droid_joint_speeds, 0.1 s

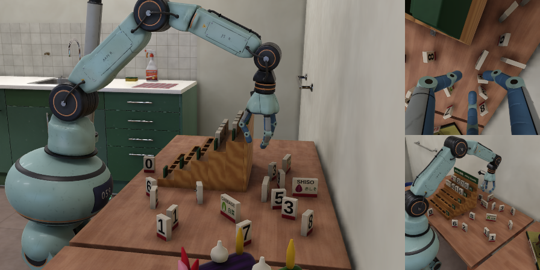R joints 1 32 75 6 68 4, 557 16 1016, -6 10 -99, 99 -13 -7, 45, tips 0 -31 147, 26 15 147, -26 15 147. Torso joints 275. Base. Camera 613 -1229 1333, -18 96 -24, 98 18 0

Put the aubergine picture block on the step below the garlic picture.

[-0.16, 0.39, -0.17, -0.20, -0.31, 0.09, 0.68, 0.000, 0.000, 0.000, 0.000, 0.000, 0.000, 0.000, 0.000, 0.000, 0.000, 0.000, 0.000, 0.00]
